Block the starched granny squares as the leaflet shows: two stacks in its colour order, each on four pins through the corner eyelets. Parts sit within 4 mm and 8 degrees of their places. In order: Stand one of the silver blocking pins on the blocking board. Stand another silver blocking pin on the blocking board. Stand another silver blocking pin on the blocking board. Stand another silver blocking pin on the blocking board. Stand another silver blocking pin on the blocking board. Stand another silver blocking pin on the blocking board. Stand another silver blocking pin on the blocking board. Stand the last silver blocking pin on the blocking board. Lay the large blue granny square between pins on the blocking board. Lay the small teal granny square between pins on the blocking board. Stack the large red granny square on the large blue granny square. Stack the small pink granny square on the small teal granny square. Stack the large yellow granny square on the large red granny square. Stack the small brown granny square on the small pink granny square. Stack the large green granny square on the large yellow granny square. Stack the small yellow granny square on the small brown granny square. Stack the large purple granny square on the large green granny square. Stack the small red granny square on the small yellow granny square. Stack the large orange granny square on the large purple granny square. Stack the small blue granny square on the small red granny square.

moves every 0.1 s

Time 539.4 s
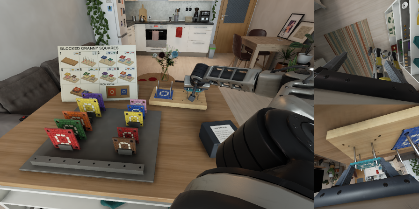C534 R551596423512569572401500517075e587545327 L403559200500600500560500580110e414532135 E447534

R500519500e497502503
R500518500
R500518500
R500517500
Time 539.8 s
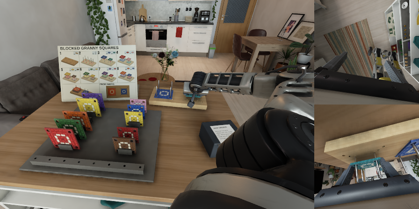C534 R551604423512569572401500517075e586545328 L403558200500600500560500580110e414532135 E447534

R500512500
R500507499
R500503499
R500501500
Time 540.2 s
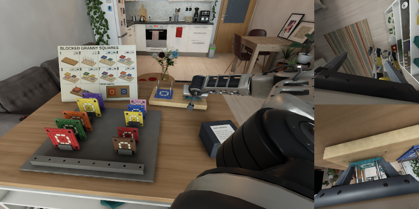C534 R551607423512569572401500517075e585544329 L403558200500600500560500580110e414532135 E447534

hold
hold
R500500500500500500515
hold
hold
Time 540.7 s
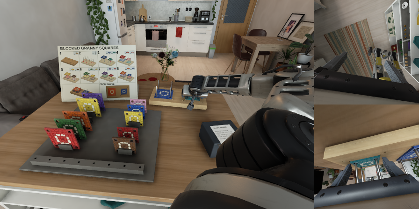C534 R551607423512569572401500517090e585544329 L403558200500600500560500580110e414532135 E447534

hold
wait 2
R500493500
R500484499
R499469497
